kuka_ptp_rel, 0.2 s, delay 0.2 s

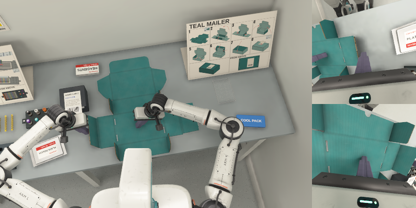R joints 92 24 -95 91 -76 66 -123, 469 12 16, -4 37 -93, -11 92 38, 0. L joints 105 62 -102 108 -75 79 -129, 442 249 52, 3 -22 -98, -11 97 -22, 0. Torso joints 295. Base. Camera -2 -46 1427, 38 -2 -93, -6 -100 0

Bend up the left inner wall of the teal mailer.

R: PTP_REL {A1 0.00, A2 0.03, A3 -0.02, A4 0.08, A5 -0.04, A6 -0.04, A7 0.05}
R: GRIP(0.4)
L: PTP_REL {A1 -2.95, A2 -0.06, A3 1.15, A4 0.33, A5 1.71, A6 -5.10, A7 -0.64}
L: GRIP(0.3)
